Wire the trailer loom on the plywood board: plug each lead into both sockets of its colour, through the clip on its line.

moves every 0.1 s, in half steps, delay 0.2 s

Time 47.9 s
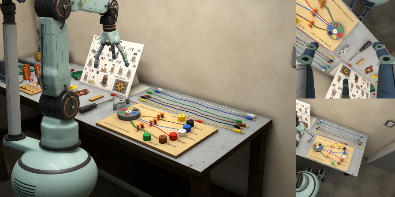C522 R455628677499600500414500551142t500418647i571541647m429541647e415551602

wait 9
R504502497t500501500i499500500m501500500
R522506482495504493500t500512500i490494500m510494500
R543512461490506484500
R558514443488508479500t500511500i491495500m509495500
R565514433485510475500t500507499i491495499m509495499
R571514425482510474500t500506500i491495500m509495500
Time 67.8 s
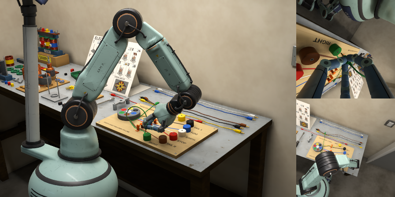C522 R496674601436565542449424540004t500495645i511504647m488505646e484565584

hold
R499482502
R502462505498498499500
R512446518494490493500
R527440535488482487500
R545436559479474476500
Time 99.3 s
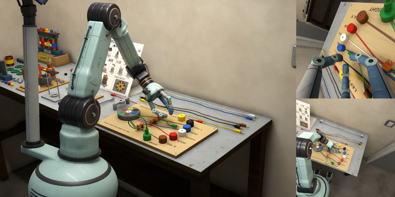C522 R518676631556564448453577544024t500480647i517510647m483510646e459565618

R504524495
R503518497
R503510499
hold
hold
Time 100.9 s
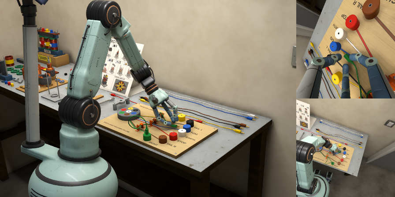C522 R522683627551580468432560542024t500480647i517510647m483510646e459561609

R504504495505492509500
R501508498
R499508502500500500500
R500506500
R500504500
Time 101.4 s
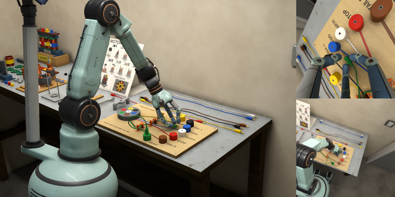C522 R523684625545586477423551538024t500480647i517510647m483510646e459559604

hold
hold
hold
hold
R500502500t500505500i496497500m504498500
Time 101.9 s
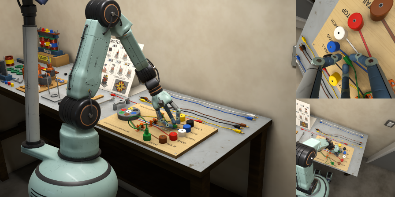C522 R523685625545586477423551539024t500480647i517510647m483509646e460559605

hold
R500504500t500505500i496497500
Rt500505500i495497500m504498501
R500504500t500505500i495498500m504498500
Rt500505500i495498500
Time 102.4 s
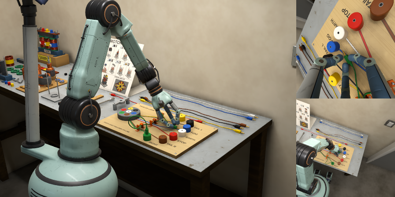C522 R523685625545586477423551539015t500485647i514508647m486507646e460559605

Rt500505500i499500500m505498500
Rt500505500m506499500
Rt500505500m506499500
Rt500504500m507498499
R501502498t500501499i497499499m504500498
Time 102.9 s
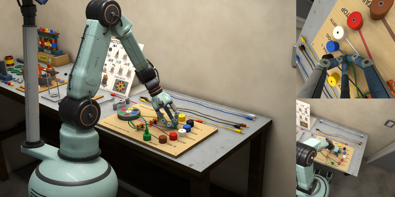C522 R523686625545586477423551539006t500492647i511506647m488504648e460560605

Rt500503498i493497497m508498496
Rt500505496i490496495m510497494
Rt500505497
Rt500502499i495498497m507499497
hold
hold
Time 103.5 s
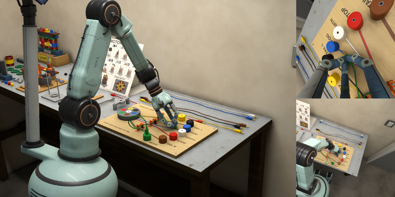C522 R523686625545586477423551539001t500495646i510505646m490503647e460560605

Rt500498500i498500499m503501499
R500500500t500491501i503503500m497505500
R500498500t500486500i507505500m492508500
R500496500i508506500
R500496500i506504501m492507501
R500494500m496503501
R495490502m499500500
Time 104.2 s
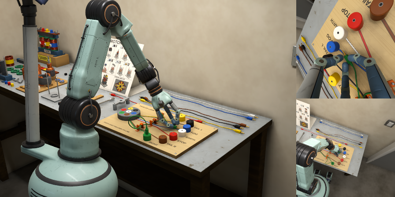C522 R523685625545586477423551539018t500483646i515508646m485508646e460559605

R489486506
R486482507
R486482507
R487488506
R492492503
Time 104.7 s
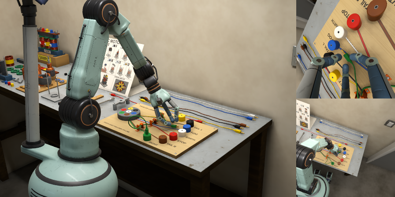C522 R521682626545586477423551539025t500480646i518510647m482510647e457558603

hold
R499498502
hold
R500500500
hold
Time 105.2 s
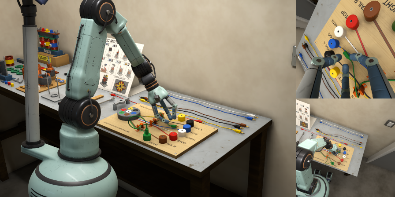C522 R519680627545586477423551539025t500480646i518510647m482510647e455557602

R503504499496506494500
R504508500493512486500
R504510502492512484500
R503510499492512484500
R503510497491514485500
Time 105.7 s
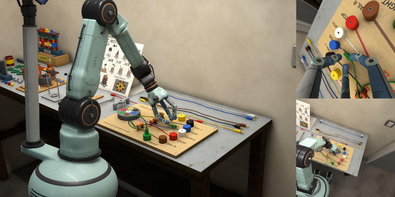C522 R520681627549582472429557541025t500480646i518510647m482510647e457558604

R505510498491514485500
R504510500489512485500
R504510500488512487500
R504510500488514487500
R504510500490512487500
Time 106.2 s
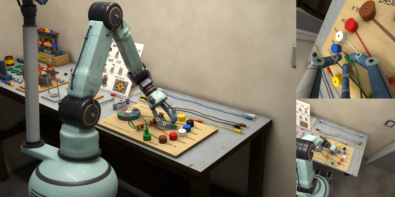C522 R521683626556570456444571543025t500480646i518510647m482510647e462565616

R503510499495508491500
R502508501
R500508500
R500508500
R500506500
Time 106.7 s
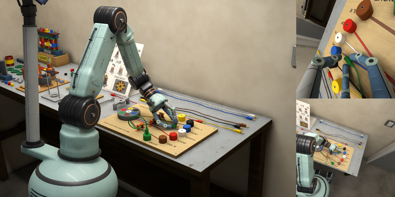C522 R522686626558564450452577543025t500480646i518510647m482510647e464569621

R500506500
R500508500
R500508500
R501498498i500502500
Rm501502501
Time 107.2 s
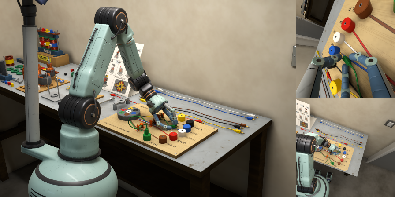C522 R522687626558564450452577543023t500480646i518508646m482508646e465570623

hold
hold
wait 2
R500502500t500504501i496498501m505497500
R499504502
R499506502t500504500i496498500m505497499
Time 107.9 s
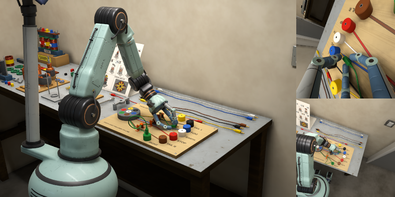C522 R522687626558564450452577543022t500481646i517509646m484509647e465570622

R500506500t500506500i495498500m506497500
R501506498t500506500i495499500m505498500
Ri499502500m501501500
R503504499t500502499i497502499m503501499
R503504499t500504498i492499497m509498496
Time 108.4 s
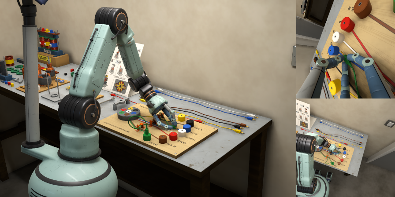C522 R522688626558564450452577543010t500488647i513504647m488504648e465570623

Rt500508495i487496494m514495493
Rt500510495i483494492m517493491
hold
Rt500507497i484496492
Rt500506497m515495492
